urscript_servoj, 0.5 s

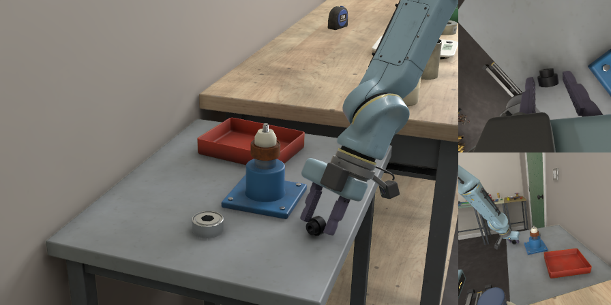R joints -5 33 32 122 -35 7 0, 471 290 23, 24 40 -88, 87 -49 1, 42. Torso joints 458. Camera 262 1191 555, 35 -84 -41, -92 -38 -1
servoj([-0.0934, 0.5717, 0.5604, 2.1226, -0.6143, 0.1213, -0.0038])
rq_move(108)
set_torso([0.458])

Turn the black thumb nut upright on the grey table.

servoj([-0.0743, 0.5800, 0.5711, 2.1155, -0.6189, 0.1281, -0.0162])
rq_move(168)
